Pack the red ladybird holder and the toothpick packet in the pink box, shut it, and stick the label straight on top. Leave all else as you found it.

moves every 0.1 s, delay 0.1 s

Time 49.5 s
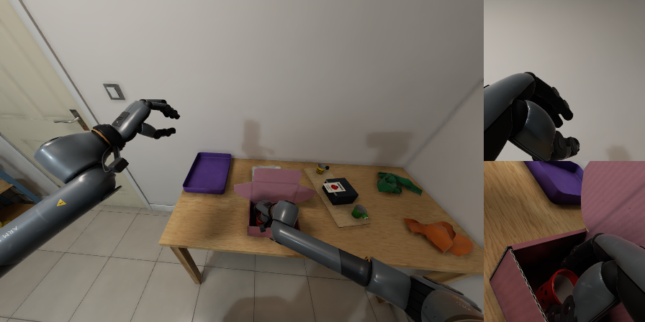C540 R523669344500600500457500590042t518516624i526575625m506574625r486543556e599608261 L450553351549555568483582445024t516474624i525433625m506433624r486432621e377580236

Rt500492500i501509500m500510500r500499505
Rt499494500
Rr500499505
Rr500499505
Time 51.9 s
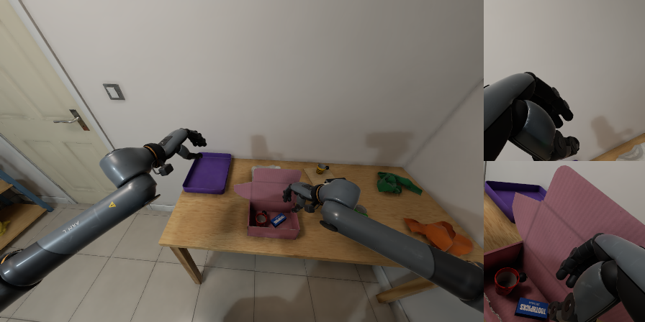C540 R551632339480598502470492595028t517523624i525568625m506567625r487541567e623581244 L466583356548575545489556418023t516473624i525434625m506434624r486433621e385590250

R553486518499518521500t500502500i500498500m500499500r500499500 L531555512479497499500
R549490525497516521500m500498499 L531555512479497498500
R541494527497513518500t500506499i500497500m500498499r500500499 L529552511480498498500e526510525
R532497525498510515500t500501500i500500499m500500499r500501500 L527550510482498499500e525508523
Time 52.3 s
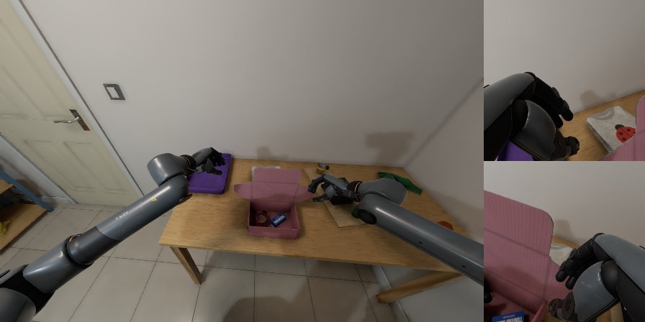C540 R573625346451587509500489599023t517526624i525566625m506565625r487540567e627570235 L480607360549585521494527404023t516473624i525434625m506434624r486433621e395597262

R516506518498507510500t500501500i500501500m500501500 L523541507488498500500
R503513513499504507500r500500501 L518531503494499500500
R497511506 L509516500
L502506499
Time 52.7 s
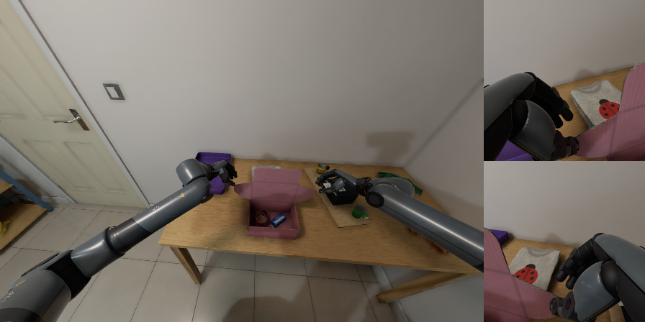C540 R580627355438578513512493599022t517528624i525566625m506565624r487541567e626573238 L491625362550586505497507400023t516473624i525434625m506434624r486433621e405601269

R499500500 L499500500
hold
hold
hold
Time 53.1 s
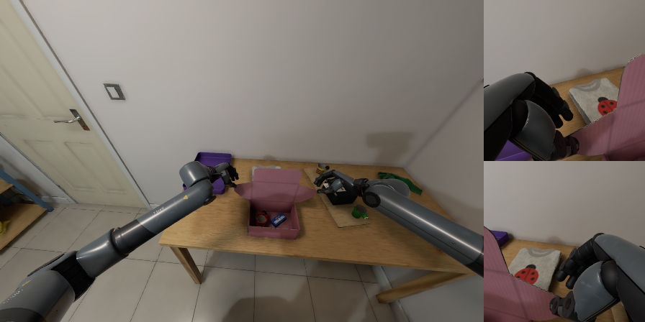C540 R580628356438577513513493599022t517528624i525566625m506566624r487540567e626575239 L492627362550586505497508400023t516473624i525434625m506434624r486433621e406602269

Le494492503
Le486480509
Le483471513
Le484468514
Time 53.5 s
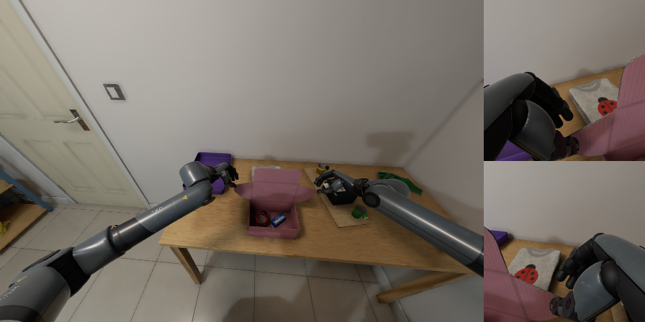C540 R580628356438577513513493599022t517528624i525566625m506566624r487540567e626575239 L492627362550587505497508400023t516473624i525434625m506434624r486433621e403598271

Le486467513
Le489468513
R499501500t500504500i500496500m500498501 L500501500t500496500i500503500m500502500r500504500e493472512
R495506500t500505500i499494500m500496501 L503507500t500495500i500505500m500504500r500505500e499488507
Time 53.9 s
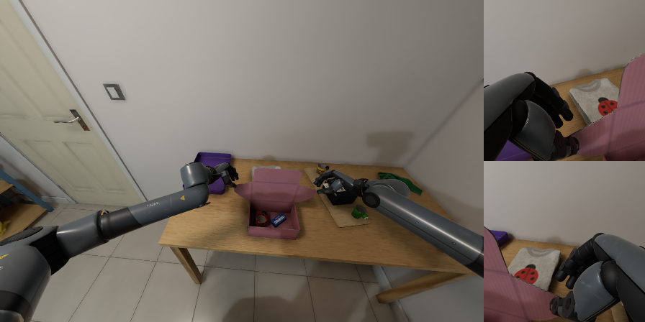C540 R580628356438577513513493599022t517528624i525566625m506566624r487540567e626575239 L492627362550586505497508400023t516473624i525434625m506434624r486433621e397584277

R491511501t500505500m500495500 L507512500t500495500r500505500e506503504
R489513502t500505500i499494500m500494500 L509515500t500495500i500505500m500504500r500505500
R489512503500501500500t500504500i499494500m500494500 L509515501t500495500i500505500m500504500r500505500
R491511502t500504500i499494500m500495500 L507513501t500495500i500505500m500504500r500505500
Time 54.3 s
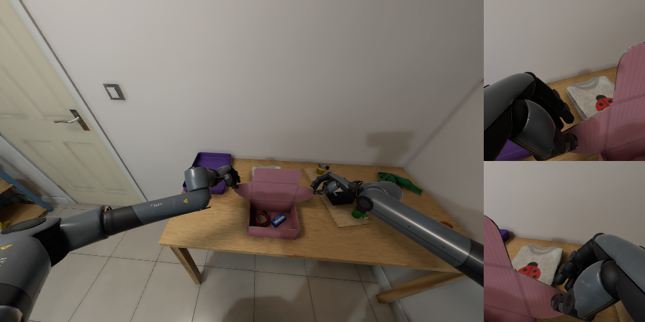C540 R577632356438577513513493599011t517533624i525560625m506561625r487540567e625579240 L494632363550586505497508400013t517468624i525439625m506438624r486439621e399583279

R493509501t500504500i499494500m500494500 L505509500t500495500i499505500m500504500r500505500
Rt500505500i500495500m500494500 L503504499t500495500i499505500m500504500r500505500
R499501500t500505500i500496499 L501501500t500495500i500505500m500504500r500505500
Rt500502499m500499499 Lt500499500i500501500m500504501
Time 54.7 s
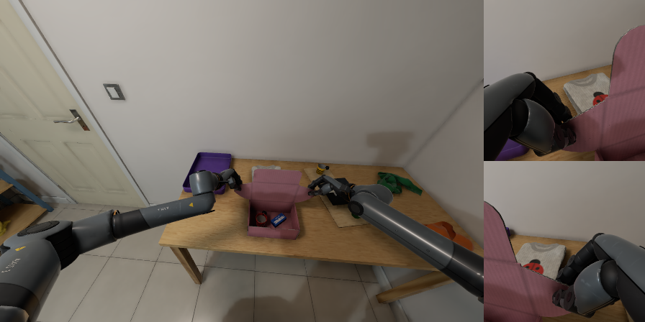C540 R574636357438577514513493599000t517537624i524554626m506554625r487540567e623583241 L497636363550586505497508400002t517462624i524445625m506443624r487445621e401586279

Rt501506497i500496498m500498497r500500498 L500500500t500500499m500504500r500501499
Rt501510496i500494498m500496497r500500497 Lt501494498i500504499m500500499r500502499
L500500500499499500500t501489497i499506498
R500499497499504500500t501510497r500500497 L500500497498495500500t502486496i499508497m500500499
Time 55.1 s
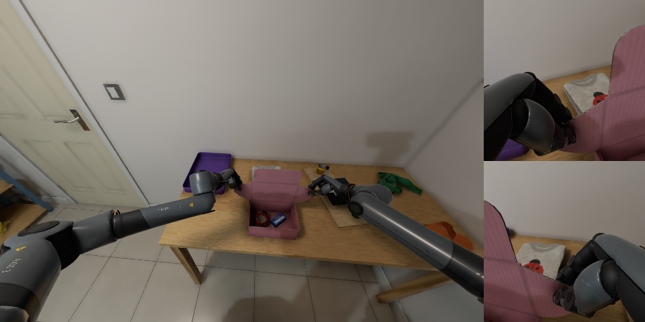C540 R574636357438577514513493599000t517538623i524553625m506553624r487540565e623583241 L497636363550586505497508400000t516462624i524446625m506447625r487447621e401586279

R499500494498509500500i499494498r500500497 L500500495496492500500t501488496r500502499
R498500491497514501500 L500500492495488500500m500502499r500503499
R497500489497517501500m500495498r500500497 L501500490493484499500
R495500488497520501500 L502500488492481498500
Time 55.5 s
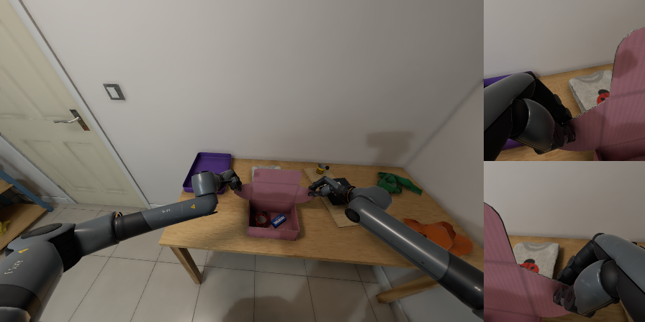C540 R573636355440578519525496597000t516539623i524552625m506553624r487540562e620590236 L497636361549587506508502400000t516460624i524447625m506446624r487447621e402589279

R493500487496523502500 L504500487491479497500e510510501
R491500487496525503500r500501497 L505500487490478496500
R489501488496526503500 L507501488490477495500
R487501489496526504500e462530494 L509501488491476494500
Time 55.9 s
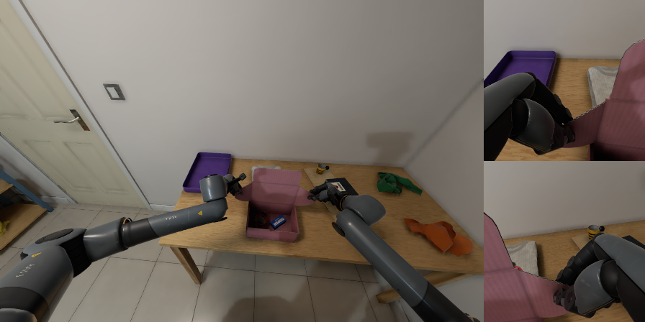C540 R571636350447578534556502583000t516539623i524552625m506554625r487541559e607606226 L497635356551586510538489408000t516461624i524447625m506446624r487448621e406593278

R486501490497526504500e463526498 L510501488491476493500
R485501491497526505500t502510497r500501499e462524503 L511501489492476492500
R484501493498525505500 L512502491493476491500
R483501495498524505500 L512502492495477491500t502488496m500500501
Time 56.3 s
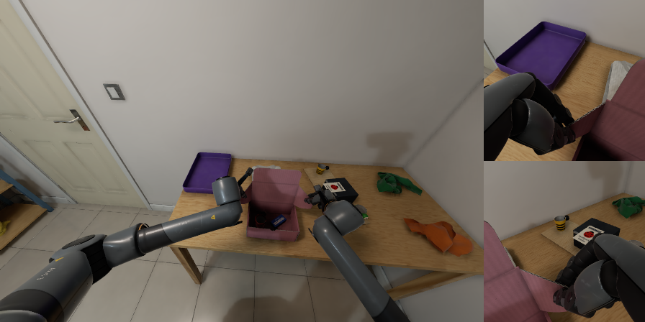C540 R567636346459577549583510554000t516538623i524552625m506553625r487542557e591618224 L501635351554582519566473430000t516461624i524447625m506446623r487448621e415601278

R483501496498523505500 L513502493496479491500
R484501497500521504500 L513502494498481491500e520512496
R485502497501519504500 L512502494499482491500e516509497
R486503497502516503500 L510503494501486491500e509506497
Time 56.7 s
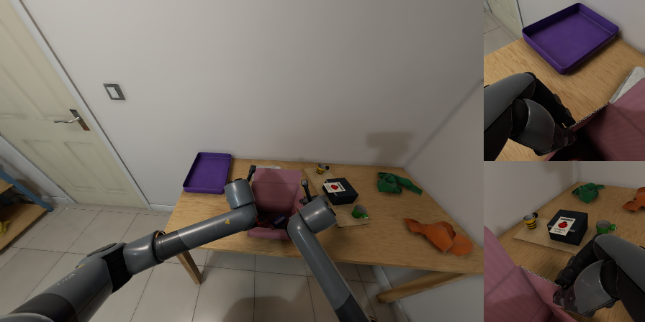C540 R562636344473575560596516522000t517538624i524552625m506553624r486542556e575625228 L506636349556576532580460455001t516463624i524447625m506445625r487447621e424607276

R488504497503512502500e487503504 L509504494503489492500e506506495
R490505496504509500500e499500501 L507504493505491496500i499506498m500501499e505505495
R492506494505507498500e502499496 L507506492507494499500e503503497
R496508493507502496500t502511496m500497498 L504508491509498501500e500506492
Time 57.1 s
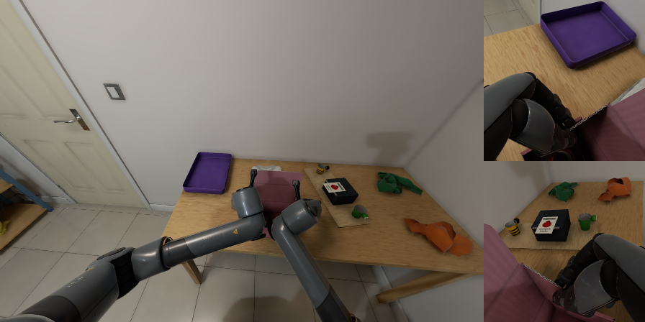C540 R558637342485572568598518503000t517538624i524553625m506552624r486542556e570626230 L509637346555570546584455469003t516465625i524447625m506444625r487447621e428609275

R497510491508498495500 L501509490510502502500e498511484
R498510490508496494500 L500511490511504502500e496513479
R499511491508495494500 L500512491511506502500e494512478
R501512492508493494500m500499500 L499512492511508503500e490511478
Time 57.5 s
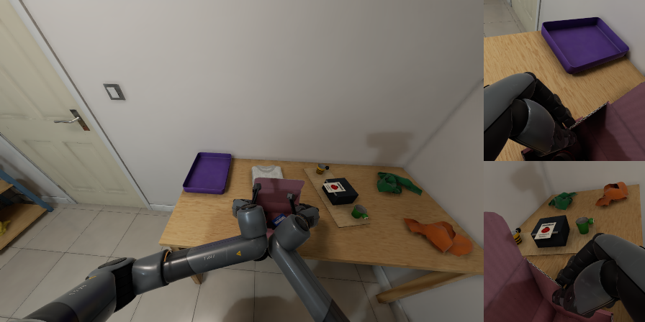C540 R557640339490564576599510504000t518538623i524554625m506551624r486542556e573625223 L510640343552564557586463463002t516464624i524446625m506445624r487447621e428613270

R503512492508491495500 L498513493511510503500e487509478
R504512494508489495500 L497513494510511503500e485506478
R503511495506489496500 L497511495508511502500e485504480
R502507498503493498500 L499508497505507501500
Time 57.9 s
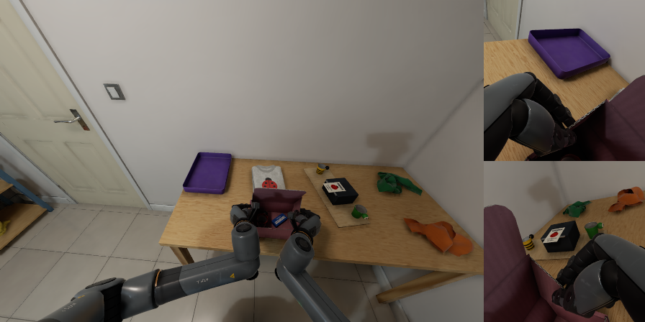C540 R558644336486555583599501516000t518538623i524554626m506551624r486542556e582621215 L508644340556557560582475448002t516464624i524446625m506445624r487448621e423617260

R500504500 L499505499
Lt503485495i499509497m500501500
Rt499511497i499492497 L500502501499502500500
L500502500t502489497i499506498
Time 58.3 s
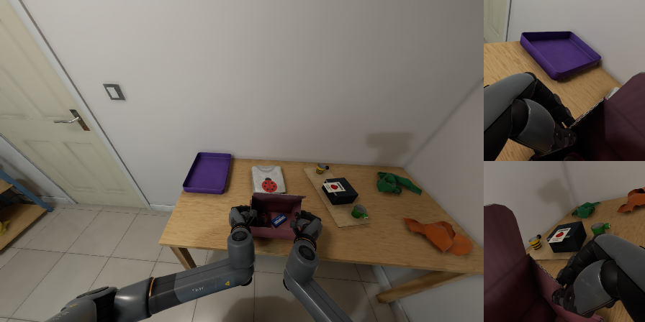C540 R558645335482552583598499522000t518538623i524554626m506551624r486542556e586618213 L508645339558554561580479443003t516464624i524445626m506445624r487450621e421618257

Rt499509497i499493497m500501500 Lt500497499i500502499m500500499e500501496
Rt499508497 Lt500501500i500499500m500499500r500499500
Rt500507498m500501501 Lt500501500i500499500m500498500r500498500e500502495
Ri499493498r500500501 Lt500501500i500498500m500497500r500497500
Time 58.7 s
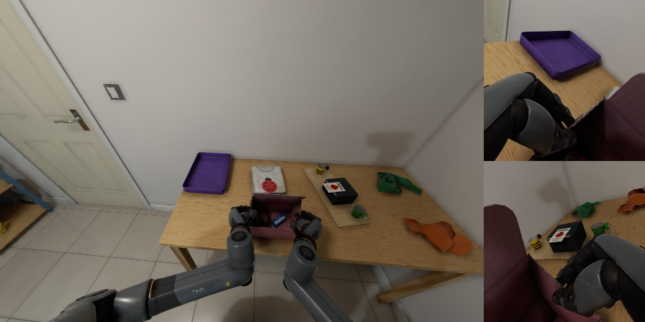C540 R558646334482552583598499522000t517538624i524554625m506552624r486542556e586618213 L508645339558555560579478443005t517465625i524444626m506445624r487450620e421618256

Rt500506498m500498499 Lt500502500i500498500m500497500r500497500
Ri500494498 Lt500505499i501492499m500494500r499491500
Rr500500501 Lt500510499i501487499m500489501r499487500
Rm500499499 Lt500513499i502484497m500486500r498483501
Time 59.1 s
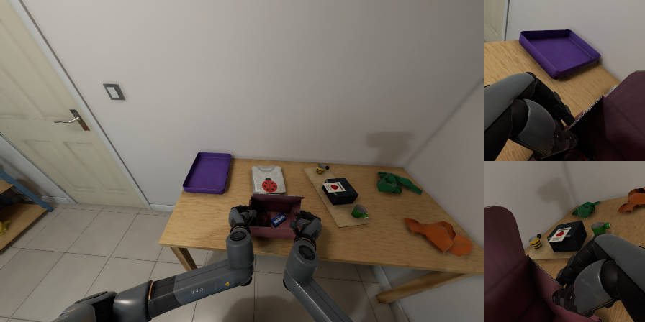C540 R558646335482553583598499522000t517538624i524554625m506552624r487542557e586619213 L508646338559555559579478442011t517468625i525440626m506441624r487445620e421618255

Rr500500501 Lt500511500i502482498m500487501
Lt500507500i501492500m500493500r499490500
Rt499506498 Lt500503500i500499501m500497500
Rr500499501
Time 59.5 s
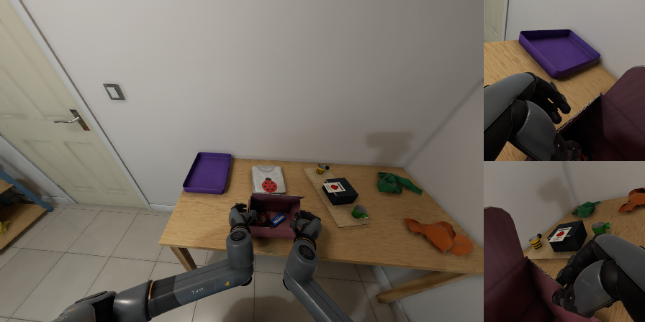C540 R558646335482553583598499522000t517537624i524553625m506552624r487542558e586619213 L508646338559555559579478442041t517481624i526421623m506426625r485428621e421618255

hold
hold
Le502502496
Le503504493
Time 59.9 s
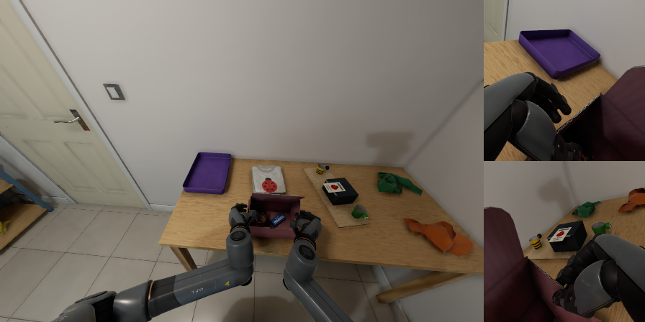C540 R558646335482553583598499522000t517537624i524553625m506552624r487541559e586619213 L508646339559555559579478442041t517482624i526424624m506425625r485425621e421618255

L499499499e503505492
Rt500506498m500500501 L498497498e503505490
L497492491e502506483
L495486484501502502500e500506477
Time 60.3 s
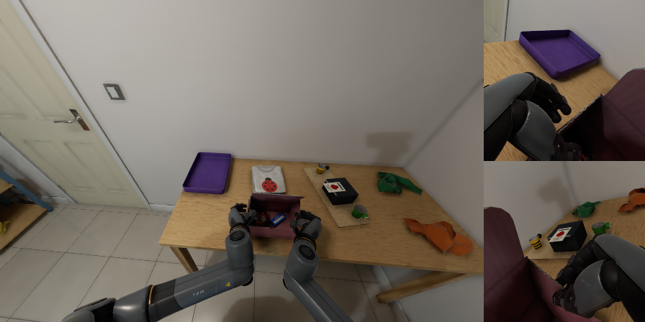C540 R558646335482553583598499522000t517537624i524553625m506552624r487541559e586619213 L507645338559555559578478442041t517482624i526424624m506425625r485425621e423620252

L492479480503507508500e491502480
L490476480506513515500
L490474481509518521500
L491472483510521525500
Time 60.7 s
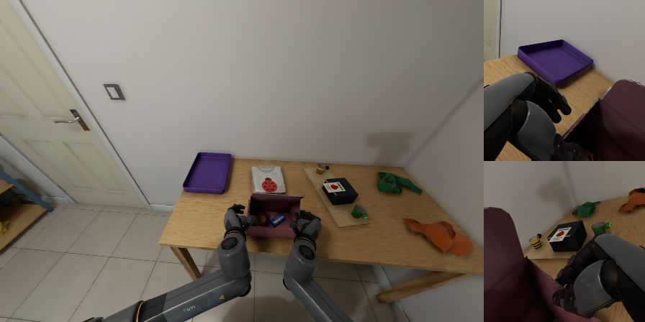C540 R558646335482553583598499522000t517537624i524553625m506552625r487541559e586619214 L504637330558560555574490433041t517482624i526424624m506425625r485425621e418621245

L496472488510521524500
L503472493509520522500e481480524
L512469498508518521500e492483532
L520467504508517520500e504486537
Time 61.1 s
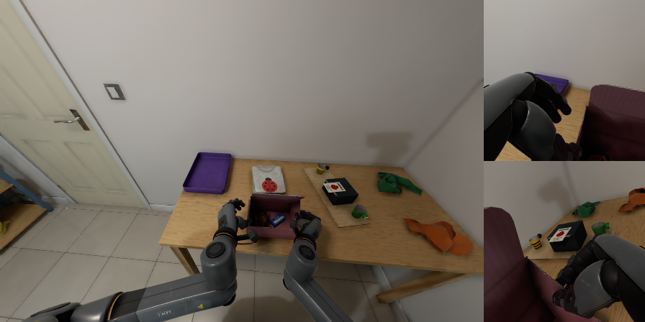C540 R558646335482553583598499522000t517537624i524553625m506552625r487541559e586619213 L503625324550572548547523415041t516482624i526424624m506425625r485425621e407613251

L527465508508517519500e513486541
L530465509508517519500e518484543
L532471508506514517500e522484540
L532481507505511513500e525487533
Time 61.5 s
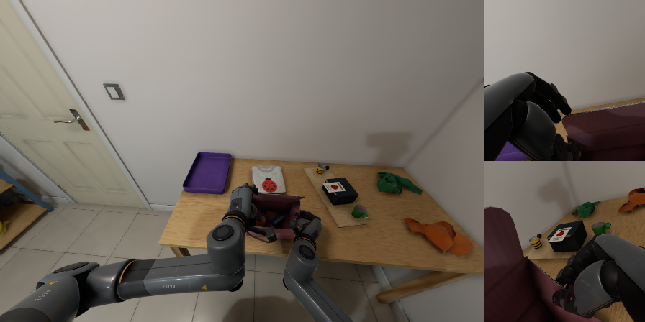C540 R558646335482553583598499522000t517537624i524553625m506552625r487541559e586619213 L513610327539580545514543411041t516482624i526424624m506425625r485425621e411606269

L535492506504508509500e528493525
L536501505503506506500e530497519
L534508504502504504500e528499513
L529514505501502502500e523501508
